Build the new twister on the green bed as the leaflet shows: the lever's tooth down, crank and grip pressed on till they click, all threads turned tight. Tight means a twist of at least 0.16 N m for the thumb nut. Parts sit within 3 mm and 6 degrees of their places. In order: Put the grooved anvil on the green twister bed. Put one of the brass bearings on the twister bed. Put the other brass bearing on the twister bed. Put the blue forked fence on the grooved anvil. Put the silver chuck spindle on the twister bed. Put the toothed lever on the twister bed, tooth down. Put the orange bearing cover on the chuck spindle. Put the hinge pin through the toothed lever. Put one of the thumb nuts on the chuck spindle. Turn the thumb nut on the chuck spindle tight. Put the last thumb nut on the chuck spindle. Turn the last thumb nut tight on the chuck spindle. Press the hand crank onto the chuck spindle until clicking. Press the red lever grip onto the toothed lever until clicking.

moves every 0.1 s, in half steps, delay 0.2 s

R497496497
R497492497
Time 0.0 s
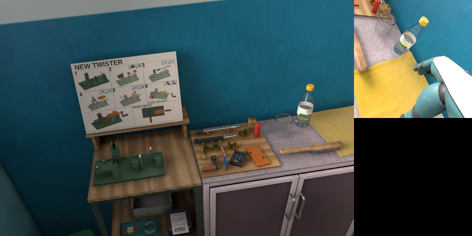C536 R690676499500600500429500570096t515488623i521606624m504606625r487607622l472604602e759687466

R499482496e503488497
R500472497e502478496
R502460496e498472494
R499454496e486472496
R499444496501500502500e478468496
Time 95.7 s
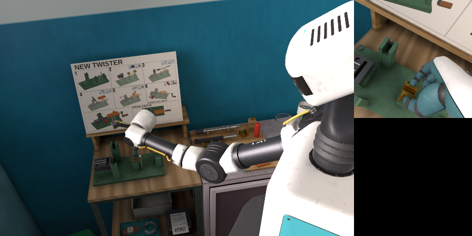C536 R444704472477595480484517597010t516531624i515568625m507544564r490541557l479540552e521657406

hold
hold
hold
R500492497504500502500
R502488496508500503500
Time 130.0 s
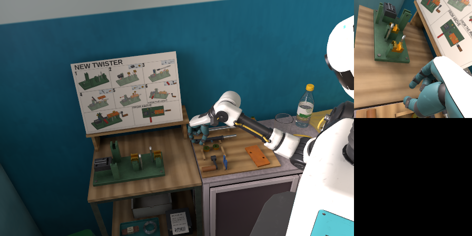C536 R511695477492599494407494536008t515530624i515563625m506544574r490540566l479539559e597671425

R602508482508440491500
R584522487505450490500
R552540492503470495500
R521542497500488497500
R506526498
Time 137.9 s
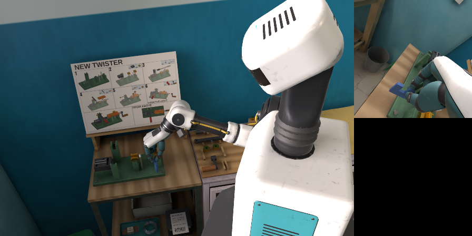C536 R466700459493599493403491476000t515540624i516555625m506545563r490543556l478542551e565667440

R450478507497500503500
R421468513495500504500
R405464520495500504500
R395460529495502504500t504515494
R394460534495504504500
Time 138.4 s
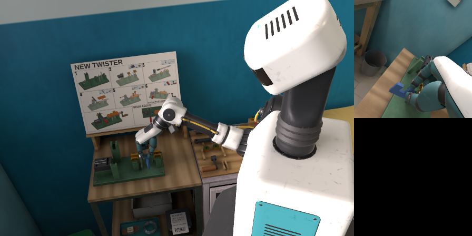C536 R456696461491599490403489477000t515540624i516555625m506545563r490543556l478542551e555669438

R394464537495506504500
R396470536497508505500
R401488526497508505500
R410506518498510504500
R433526509500508503500
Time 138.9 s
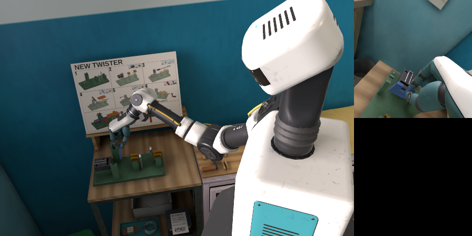C536 R427689471487598485403484482000t516540624i516555625m506545563r490543556l478542551e518659435

R460534503501508502500
R484526500
hold
hold
hold
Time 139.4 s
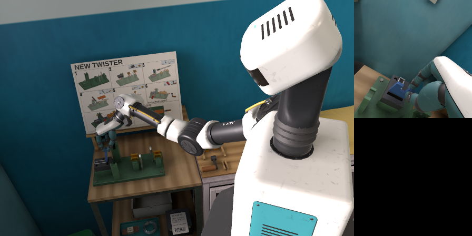C536 R417695472486598485402484486000t516540624i516555625m506545563r490543556l478542551e508652433

hold
R503498497497502505500
R504502499488506513500
R506504500486508515500
R503504500492506509500
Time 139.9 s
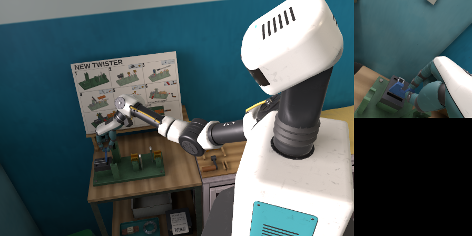C536 R417696472481597483403479488000t516540624i516555625m506545563r490543556l478542551e510654433

R502504499t502515495
R500506497
R502504496
R503502497
R504502499
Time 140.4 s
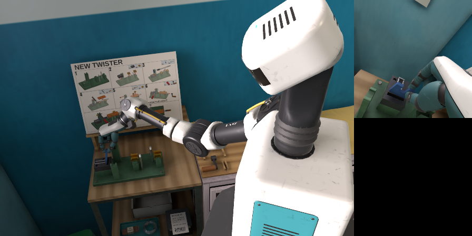C536 R417698472477595480404475492000t515540624i516555625m506545563r490543556l478542551e511655434

R507502502
R506502500502500493500
R499500498505500488500
R493500492510498484500
R492502491512498484500
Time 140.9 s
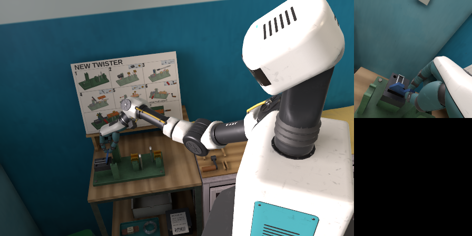C536 R418698473479596481403477492000t515540624i516555625m506545563r490543556l478542551e511654434

R503496497497500505500
hold
hold
hold
hold
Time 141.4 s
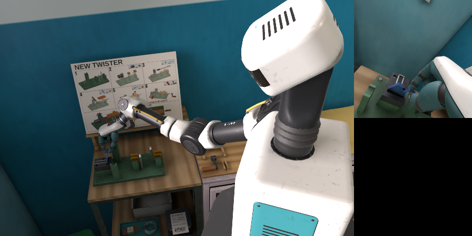C536 R417698473481596481403479491000t515540624i516555625m506545563r490543556l478542551e509653434

hold
R502492496
R502490496502502499500
R506490492508506501500
R509492486514510501500
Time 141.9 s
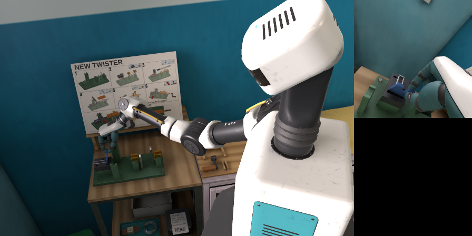C536 R417698473481596481403479491000t515540624i516555625m506545563r490543556l478542551e510653434

R509494486
hold
hold
hold
hold
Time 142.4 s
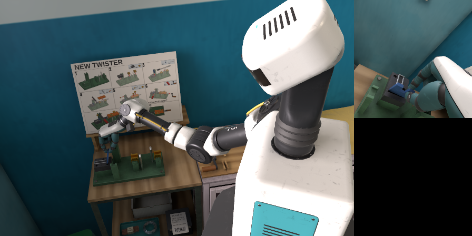C536 R418697472480597489402479495000t515540624i516555625m506545563r490543556l478542551e513659431

R499496496496498498500
R498496494492498497500
R497496497489498496500
R500498500490498498500
hold
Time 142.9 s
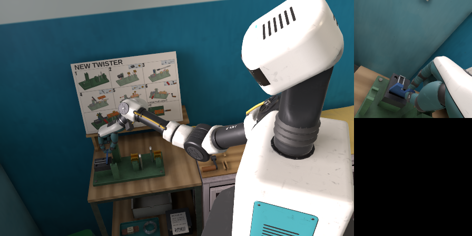C536 R418697472482597485402480494000t515540624i516555625m506545563r490543556l478542551e512658431

R502498499
hold
Rt503516493
hold
hold
hold
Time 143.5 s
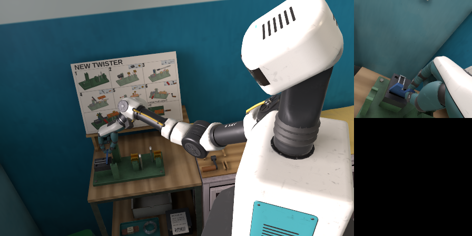C536 R418698472482597481402481494000t515540624i516555625m506545563r490543556l478542551e510655433

R503498497
R503500497
R504502499
R504500499502502499500
R500500500505500490500
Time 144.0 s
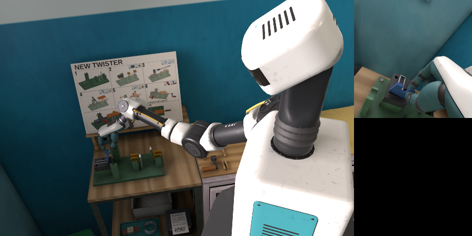C536 R418698472482597481402481494000t515540624i516555625m506545563r490543556l478542551e510655433

R493500498508500482500
R502496496500500503500
hold
hold
R503496497498500501500
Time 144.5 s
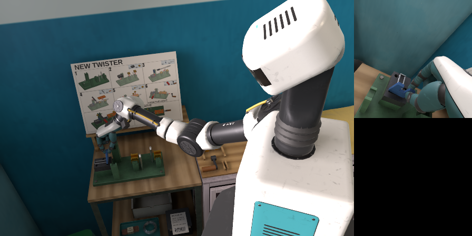C536 R417698472487598484401485494000t515540624i516555625m506545563r490543556l478542551e508653432

hold
hold
hold
R500496497
R500496497
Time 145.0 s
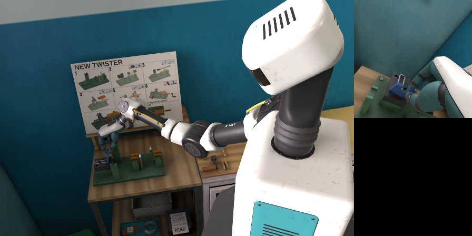C536 R418698472483597482402481495000t515540624i516555625m506545563r490543556l478542551e510655433

hold
hold
R500496497
R499494496
hold
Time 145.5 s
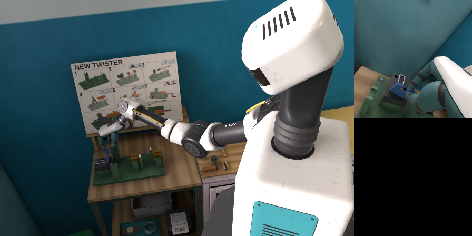C536 R418698472483597482402481495000t515540624i516555625m506545563r490543556l478542551e510655433

hold
hold
R502496499
hold
hold
R502496496
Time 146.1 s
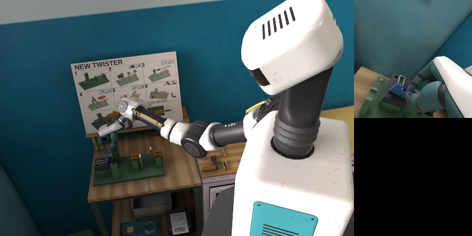C536 R417698472483597482402481495000t515540624i516555625m506545563r490543556l478542551e510655433

hold
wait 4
R503494497t504515495
hold
hold
R502496496
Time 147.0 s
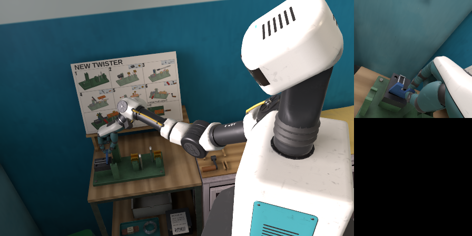C536 R417698472483597482402481495000t515540624i516555625m506545563r490543556l478542551e510655433

hold
hold
R500494497500496500500
R500496497
hold
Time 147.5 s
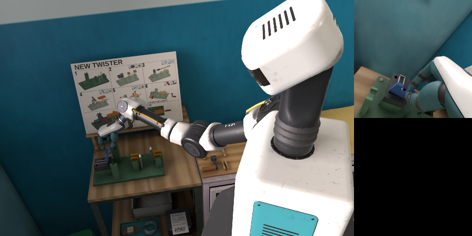C536 R417698472483597482402481495000t515540624i516555625m506545563r490543556l478542551e510655432

R502498496
R502498496
R500500497500500497500
hold
R499496498502500493500
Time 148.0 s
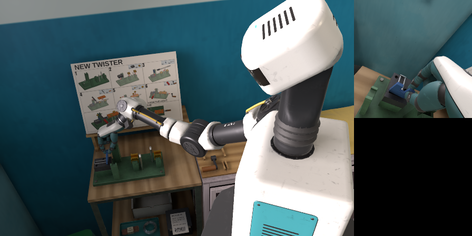C536 R417699472483597481402482493000t515540624i516555625m506545563r490543556l478542551e509654433

R499496498503500492500
R497496497505500490500
R497496497509500492500
R498498494512500492500
R498500491513500491500
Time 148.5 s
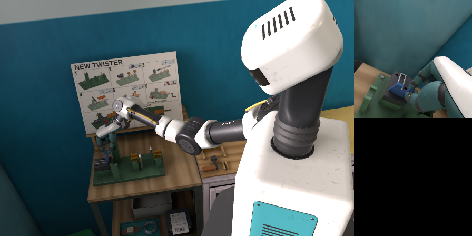C536 R417699473490598484401489492000t515540624i516555625m506545563r490543556l478542551e505651432

R499502490512500492500
R498504491510500494500
R501506492507500496500
R500508494
R502508496
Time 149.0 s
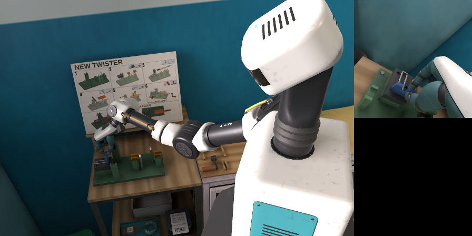C536 R416701472496600493400495492000t516540624i516555625m506545563r490543556l478542551e503652429

R502508496
R502508496
R502508496t502515494
R502506496
hold
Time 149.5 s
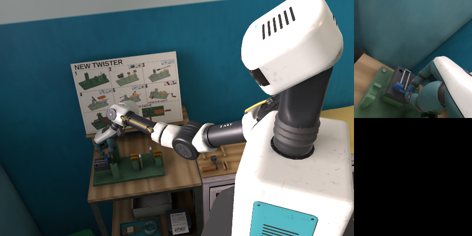C536 R416704471496600494400495492000t515540624i516555625m506545563r490543556l478542551e503652428

hold
R502496496
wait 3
R503496497
hold
Rt502511496i502489496
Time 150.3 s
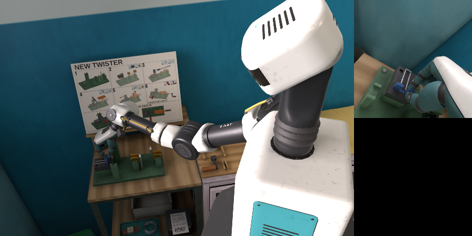C536 R416704471496600494400495492000t515540624i516555625m506545563r490543556l478542551e503652428

Rt501503499i501497499
Rt500499500i500501500
Rt500497500i499503500
Rt500496500i499504500
hold
Rt500496500m500500502r500499501l500499501
Rm500501504r500497503l500500503
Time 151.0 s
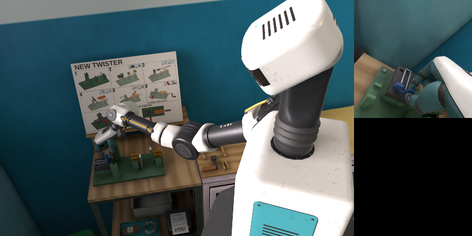C536 R416704471496600494400495492000t515537624i516558625m506545563r490543556l478542551e503652428

Ri500501500m500500505r500498506l500499504
Rt500498500i500501500m500499507r500499504l501497504
Rm500498506r500500503l501498504
Rr500500502
Rm500500502r500500502
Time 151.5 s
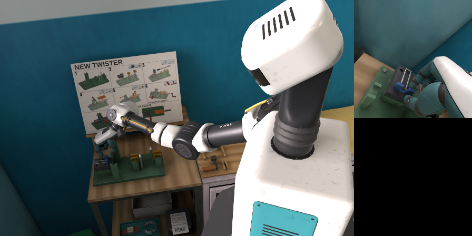C536 R416704471496600494400495492005t515533624i516561625m506545569r490540561l478540555e503652428

Rm500500502r500500502l500500502
R503488497r500500502
R503472497r500500502
R504462499r500500502
R503458500
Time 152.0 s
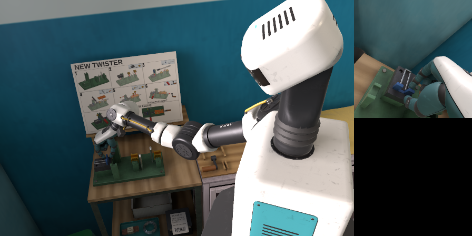C536 R416703471496600494400495492005t515532624i516561625m506543574r490540565l478539559e503652428

R503468500
R502480499
hold
hold
hold
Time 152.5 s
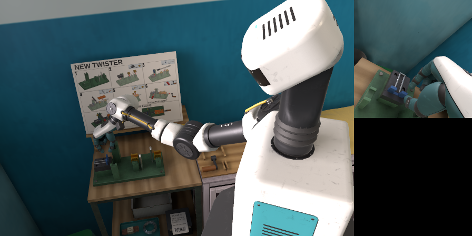C536 R416697472496600494400495492005t515532624i516561625m506543574r490540566l478539559e504652429

Rt500498501i500503501m500500501
Rt500488503i500515503m499501514
Rt500473502i503530502m498517537
Rt501464499i506533499m497540547
Rt501468496i506528496m499554534
Ri505516497m502543515
Ri503508498m503527502
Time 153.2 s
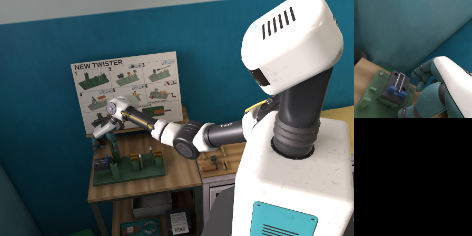C536 R416697472496600494400495492077t515496625i521598626m504579624r490540566l478539559e504652429

Rm502512499
hold
hold
hold
hold
R503482497t500518502i500488501m500488500
